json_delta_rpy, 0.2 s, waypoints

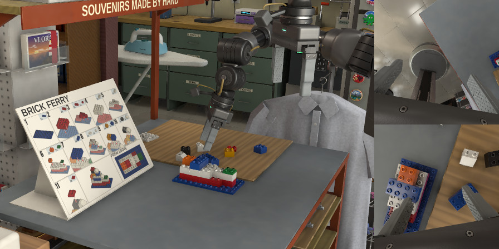R 445 -501 99, 31 -7 -95, -23 -97 0, 83. L 457 5 397, 0 0 -100, 0 -100 0, 110. Base. Camera 992 965 639, -30 -91 -30, -95 30 3

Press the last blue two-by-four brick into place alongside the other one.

{"right": {"position": {"x": -8.2, "y": -12.6, "z": -4.0}, "rotation": {"roll": 0.9, "pitch": 5.1, "yaw": 8.0}}, "left": {"position": {"x": 0.2, "y": 0.5, "z": -0.1}}, "base": {"forward": 0.1, "left": 0.0, "turn_left": 0.0}}
